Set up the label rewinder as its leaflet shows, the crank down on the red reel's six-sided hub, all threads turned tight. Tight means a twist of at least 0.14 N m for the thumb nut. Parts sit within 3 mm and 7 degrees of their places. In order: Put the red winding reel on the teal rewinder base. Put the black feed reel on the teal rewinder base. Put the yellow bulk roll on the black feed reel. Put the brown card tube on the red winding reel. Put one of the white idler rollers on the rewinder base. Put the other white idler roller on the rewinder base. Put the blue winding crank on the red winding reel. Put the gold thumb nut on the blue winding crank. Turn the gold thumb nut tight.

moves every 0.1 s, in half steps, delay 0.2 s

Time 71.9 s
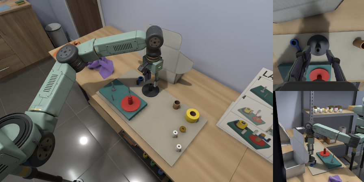C551 R513634375500600500567500425048e425592369

hold
R499514501
R499528501
R499540501
R500544500
R500540500
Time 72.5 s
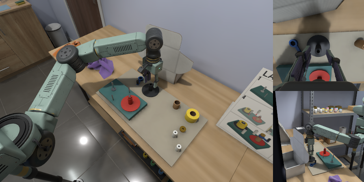C551 R512637375500600500567500426048e424593370

R500530500500500500460
R500514500500500500460
R500506500500500500460
R500502500500500500460
R500502500500500500462
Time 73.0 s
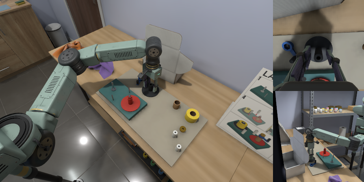C551 R512645375500600500567500425045e423597371

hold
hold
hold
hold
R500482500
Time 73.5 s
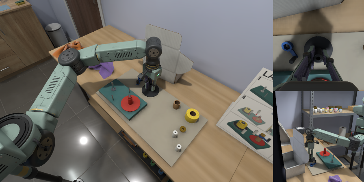C551 R512646375500600500567500425022e423598371

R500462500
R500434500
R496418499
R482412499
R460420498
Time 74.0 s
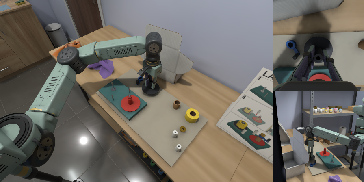C551 R512638375500600500567500426023e424594370

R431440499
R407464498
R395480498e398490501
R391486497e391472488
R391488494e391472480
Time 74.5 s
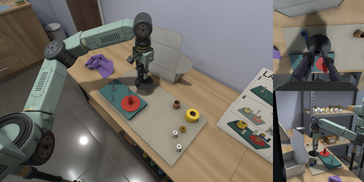C551 R499621375500600501567500425022e412586369

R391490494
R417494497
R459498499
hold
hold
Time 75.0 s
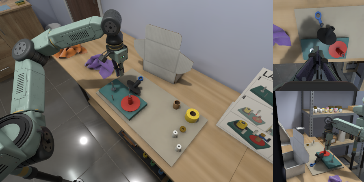C551 R472617374501600501567500426000e386582366

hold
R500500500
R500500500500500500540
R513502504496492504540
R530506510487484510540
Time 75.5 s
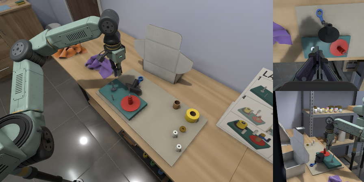C551 R471617374500600500567500425000e385582366

R554512516483480514540
R572516523482478516534
R579522525485478516500
R575526523486478514500
R555534518490484510500
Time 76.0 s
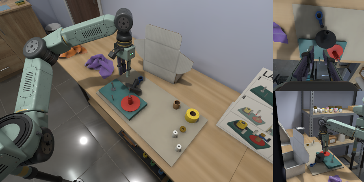C551 R481619377491599488576499435031e401582368

R531536511
R513528504
R504512501
hold
hold
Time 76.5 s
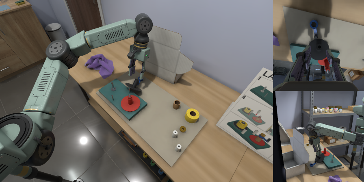C551 R493627381486597480583500444048e417586369

hold
R500514497500504500500e494490497
R500528492500510500500e493486496
R497538489500512500500e489500500
R494542492499512499500e487512504
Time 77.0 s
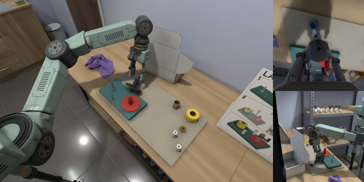C551 R494629380485597480582501442048e417585369

R494536494
R496526496500502500460
R499514496500500500460
R499508499500500500460
R499504499500500500460
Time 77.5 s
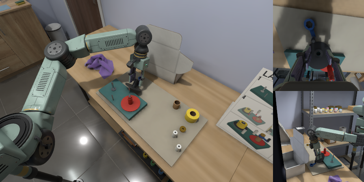C551 R493638378485597481577500437044e414587370

hold
hold
hold
hold
hold
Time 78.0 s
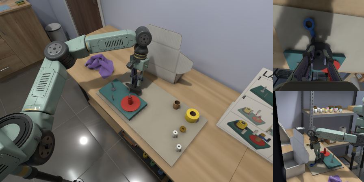C551 R492639378485597481578500437022e414587370

R500488500503500497500
R499476499507500496500
R493456496514500489500
R489440494521500481500
R476432493527500478500
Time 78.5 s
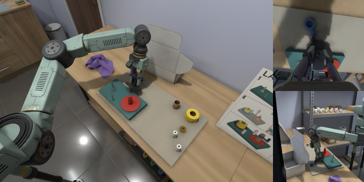C551 R492635378487598484577500437022e413586369

R465432493528500477500
R450442491529500476500e397476477
R436456491529500476500e391510483
R426472492529500476500e381526479
R425486494525500477500
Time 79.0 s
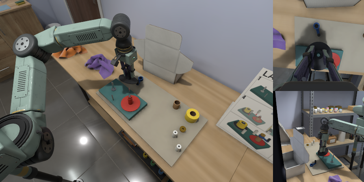C551 R483619376508599510577500437022e393576365

R428496491527500478500
R435504492525500480500
R448510494524500481500
R462510493518500484500
R477508495513500490500
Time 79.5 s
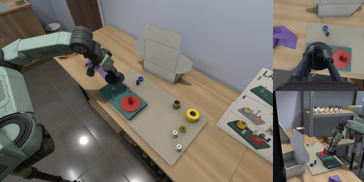C551 R464617374528590534577500437022e362584356

R489506497506500494500
hold
R499502501
R500502500
hold
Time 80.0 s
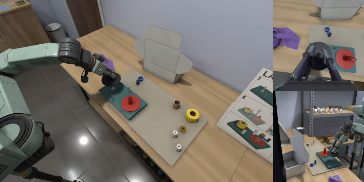C551 R460619373535584541577499437022e352590351

hold
hold
R500514500
R500526500
R500526500
R499516501
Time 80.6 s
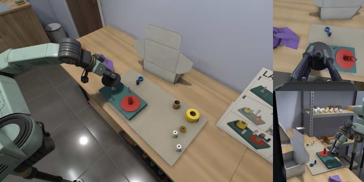C551 R460620373534584541577499437022e352591351

R499512501
R500512500
R500512500
R499514499
R499520499
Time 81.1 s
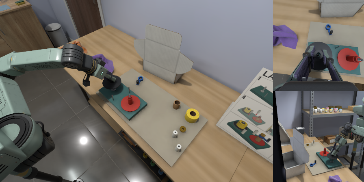C551 R460625373534584541577499437022e351593351

R500526500
R500532500
R500536500
R500536500
R500532500
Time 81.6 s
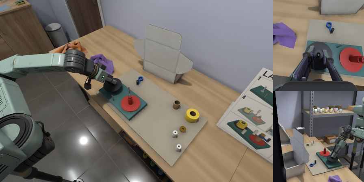C551 R460631373534584541577499437022e350596352

R500524500
R500514500
hold
hold
R499502499500500500514
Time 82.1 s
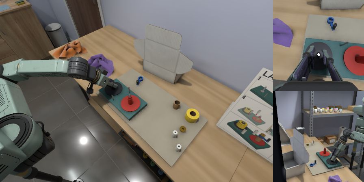C551 R460638373535584541577499437022e350599352

hold
R500502500
hold
hold
hold
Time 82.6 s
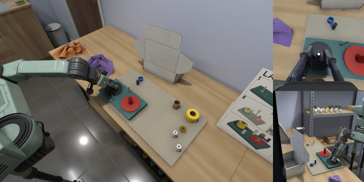C551 R460639373535584541577499437036e349599352

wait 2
R500484500492500509500
R499462499480500517500
R504434496475500520500
R514422491475500520540
R546440478476496519540
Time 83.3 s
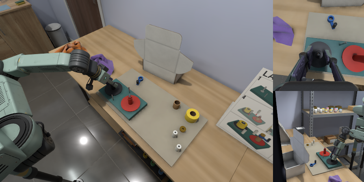C551 R460633373528590534577500437036e352595353

R580470464476490519540
R599496456475486520539
R603506455475484520500
R603510455475482517500
R600510455476484513500
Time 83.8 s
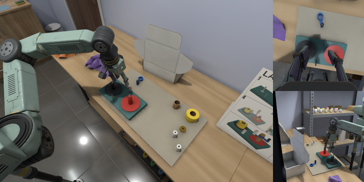C551 R477623365509599513582500443064e378579362

R601510456485484507500
R601510456496484501500e612512506
R604510456501484499500e609526503
R603512458500484497500
R601512459500484497500
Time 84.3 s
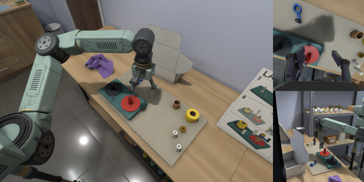C551 R504626353499600500590501456082e413577366

R603510458501484499500
R603510458501484499500
R604510459501484499500
R603510461501484496500
R603512458501484496500
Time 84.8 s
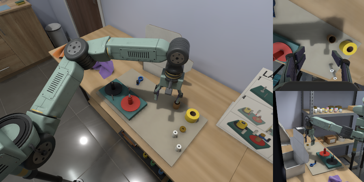C551 R531629342499600499595501470082e441580360

R599514459501484499500
R590518465501486499500
R563524475
R535530490
R514520500
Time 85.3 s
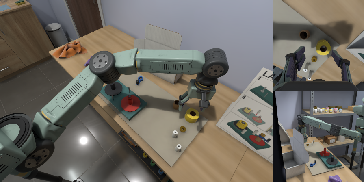C551 R556633331498600499599501483082e467584345

R506510500
hold
hold
R499500501
hold
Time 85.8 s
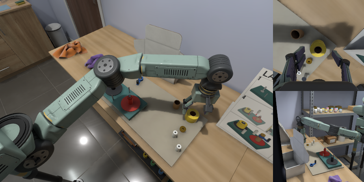C551 R559636330500600500599500483082e471586342

hold
hold
R500514500
R499526501
R497538503
R499540501
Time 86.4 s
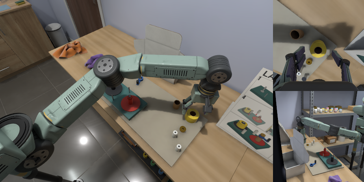C551 R559638330500600500599500483082e470587342

R500536500
R500526500500498500460
R499514501500498500460
R500508500500500500460
R500502500500500500460
